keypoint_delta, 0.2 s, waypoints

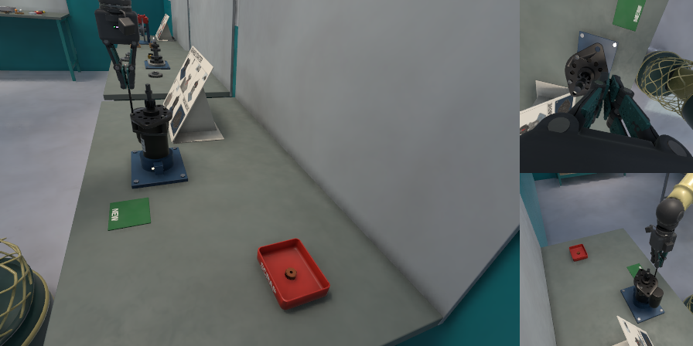R -310 195 689, -1 100 0, -94 -1 -33, 4. Base. Camera 464, 5 53 84, 100 -9 0

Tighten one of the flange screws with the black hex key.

R496499500498500492505501505 B500500500
